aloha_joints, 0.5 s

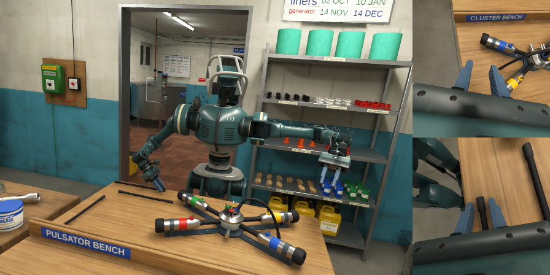R joints -34 43 17 125 -95 84 -79, 239 -258 16, 0 66 -75, 100 0 0, 28. L joints 95 105 -87 104 -70 57 -27, 421 504 258, 65 -26 -71, -36 -93 1, 32. Torso joints 474. Base. Camera 1449 230 633, -95 -21 -24, -23 97 8
[1.653, 1.835, -1.515, 1.821, -1.229, 0.992, -0.463, 0.29, -0.586, 0.746, 0.297, 2.177, -1.661, 1.471, -1.378, 0.26, 0.474, 0.000, 0.000, 0.000]

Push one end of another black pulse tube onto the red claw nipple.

[1.652, 1.836, -1.514, 1.823, -1.230, 0.991, -0.461, 0.29, -0.588, 0.746, 0.299, 2.177, -1.657, 1.470, -1.380, 0.00, 0.473, 0.000, 0.000, 0.000]
